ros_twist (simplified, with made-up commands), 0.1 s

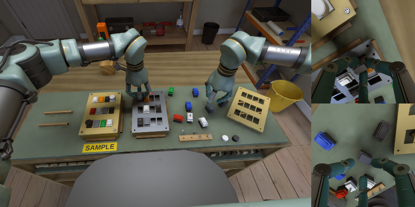R 481 -272 95, 0 0 -100, -95 -31 0, 38, tips 0 -27 147, 23 14 147, -23 14 146. L 542 36 91, 5 -1 -100, 100 -1 5, 19, tips 0 16 146, 15 -9 146, -17 -9 146. Base. Head -4 52. Camera 102 -7 581, 61 -4 -79, -7 -100 0

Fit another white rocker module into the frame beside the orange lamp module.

right_twist: {linear: {x: 0.000, y: 0.000, z: 0.000}, angular: {x: 0.00, y: 0.00, z: 0.00}}
right_gripper: {position: 0.038}
right_thumb: {thumb_x: 0.000, thumb_y: 0.000, thumb_z: 0.000}
right_index: {index_x: 0.000, index_y: 0.000, index_z: 0.000}
right_middle: {middle_x: 0.000, middle_y: 0.000, middle_z: 0.000}
left_twist: {linear: {x: 0.000, y: 0.000, z: 0.000}, angular: {x: 0.00, y: 0.00, z: 0.00}}
left_gripper: {position: 0.004}
left_thumb: {thumb_x: 0.000, thumb_y: 0.000, thumb_z: 0.000}
left_index: {index_x: 0.000, index_y: 0.000, index_z: 0.000}
left_middle: {middle_x: 0.000, middle_y: 0.000, middle_z: 0.000}
cmd_vel: {linear: {x: 0.000, y: 0.000}, angular: {z: 0.00}}
head: {pan: 0.00, tilt: 0.00}
